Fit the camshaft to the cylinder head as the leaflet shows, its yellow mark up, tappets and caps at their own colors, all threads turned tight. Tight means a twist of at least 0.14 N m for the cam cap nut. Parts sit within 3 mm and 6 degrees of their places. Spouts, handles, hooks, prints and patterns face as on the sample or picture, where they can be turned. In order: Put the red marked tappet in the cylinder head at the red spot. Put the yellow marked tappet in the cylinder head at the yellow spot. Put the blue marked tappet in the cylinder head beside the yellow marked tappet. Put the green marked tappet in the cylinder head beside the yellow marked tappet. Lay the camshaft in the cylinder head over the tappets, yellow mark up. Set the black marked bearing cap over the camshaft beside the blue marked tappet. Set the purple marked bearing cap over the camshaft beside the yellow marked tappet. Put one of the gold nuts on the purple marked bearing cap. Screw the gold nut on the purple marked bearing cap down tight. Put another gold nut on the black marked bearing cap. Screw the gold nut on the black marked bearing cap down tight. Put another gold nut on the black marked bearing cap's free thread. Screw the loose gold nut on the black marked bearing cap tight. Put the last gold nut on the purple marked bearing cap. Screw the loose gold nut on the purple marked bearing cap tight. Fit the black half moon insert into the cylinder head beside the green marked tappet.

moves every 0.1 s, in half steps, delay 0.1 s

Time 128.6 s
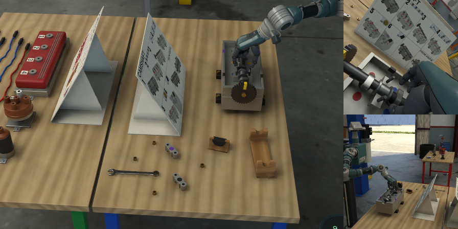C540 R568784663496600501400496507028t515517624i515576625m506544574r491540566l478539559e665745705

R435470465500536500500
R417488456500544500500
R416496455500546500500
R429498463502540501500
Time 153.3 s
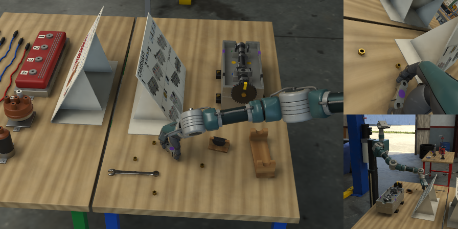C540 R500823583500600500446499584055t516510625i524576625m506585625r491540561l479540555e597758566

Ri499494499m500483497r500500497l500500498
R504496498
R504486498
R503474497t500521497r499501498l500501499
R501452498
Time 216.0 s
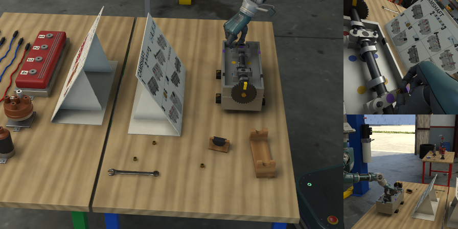C540 R563791697500600499417499444002t516534606i518558609m507545563r490543556l478542551e636727774

hold
R504502498501524498500
R506502499501546498500
R506502499503556500500
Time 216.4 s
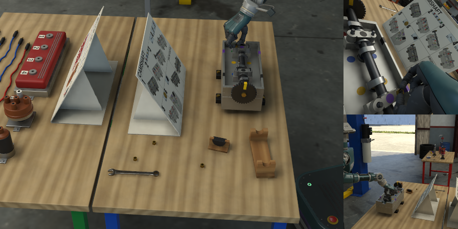C540 R563791697500600499412500453002t516535606i518558608m507545563r490543556l478542551e635728774

R506502499502558501500e480506489
R504502498500556500500
R504502498500550500500
R504500498501546498500
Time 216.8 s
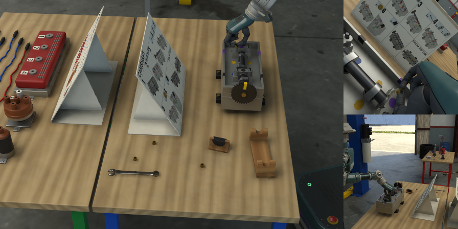C540 R563791697500600499400500491002t516535606i518558609m507545563r490543556l478542551e631730771

R504500498501542498500
R504502498500538500500
R504502498500534500500
R504502498501532498500
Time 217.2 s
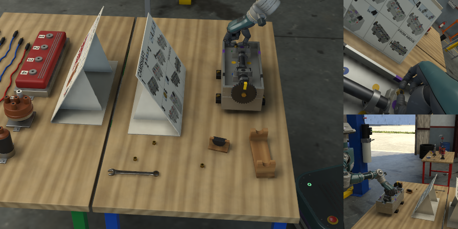C540 R564791697499600499402500519002t515534606i518558609m507545563r490543556l478542551e626733767

R504502498501530498500t506518489i504481487
R504502498500528500500
R504502498502524501500
R504502498503516500500
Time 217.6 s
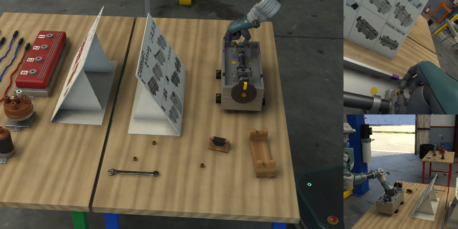C540 R564791698500600499408500539002t514534606i519558609m507545563r490543556l478542551e622735764

hold
hold
Rt506514492i503485490
Rt502505498i501494497
Rt500499500i500501500
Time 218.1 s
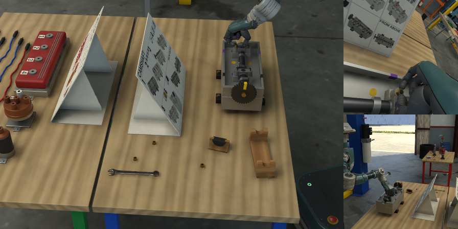C540 R564791698500600500410500543002t514534606i518558609m507545563r490543556l478542551e622735763

R503500497t500498500
Rt500497500i500502500
Rt500497501i500502500
Rt500494501i499507500m500499502r500499501l500499501
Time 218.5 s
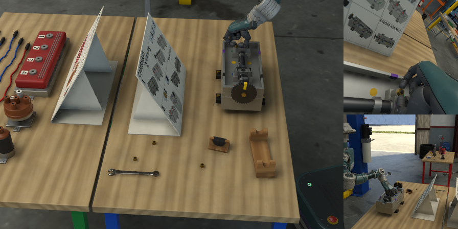C540 R564791697500600500410500543006t514531606i518561609m507545563r490543556l478542551e621736763

Rt502496500i499507499m500499506r500499502l500498504
Rt503498499i499504499m500498507r500498506l500499503
Rm500499507r500499504l501498503
Rm500500506r500499507l501499504
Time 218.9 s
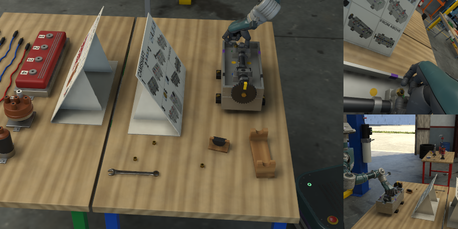C540 R564791697500600500410500543012t516528606i517566608m507543570r490541561l478540555e621736763

Rt501500500l501499504
Rl500501503
Rl500500502
hold
R501500498500494500500
